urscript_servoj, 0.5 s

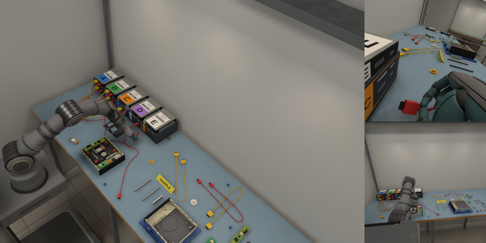R joints 14 53 30 88 97 -70 -9, 581 -74 28, 46 -17 -87, -26 -96 5, 0, tips 12 31 90, 17 41 91, 5 37 54. Torso joints 564. Base. Camera -29 -872 1203, 54 44 -72, 71 -70 10
servoj([0.2515, 0.9259, 0.5259, 1.5418, 1.6844, -1.2286, -0.1581])
rq_move(255)
set_thumb([0.012, 0.031, 0.090])
set_index([0.017, 0.041, 0.091])
set_middle([0.005, 0.037, 0.054])
set_torso([0.564])
set_base([0.000, 0.000, 0.0000])

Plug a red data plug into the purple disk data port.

servoj([0.2606, 0.9883, 0.4903, 1.5223, 1.6395, -1.1759, -0.1412])
rq_move(254)
set_thumb([0.016, 0.035, 0.088])
set_index([0.017, 0.037, 0.088])
set_middle([0.005, 0.038, 0.054])
set_base([0.000, 0.000, -0.0001])
